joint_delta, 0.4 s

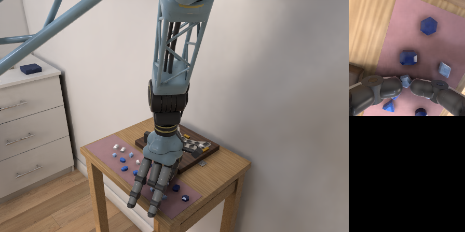R joints 32 52 38 115 -59 34 -141, 641 -17 890, 0 0 -100, -99 -16 0, 9, tips 0 -18 158, 30 116 164, 0 14 160, -30 119 162. Torso joints 614. Camera 155 -405 1449, 70 53 -48, 61 -79 3

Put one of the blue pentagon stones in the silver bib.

R505493509498512509495496t500502499i500503498m500498499r500501499
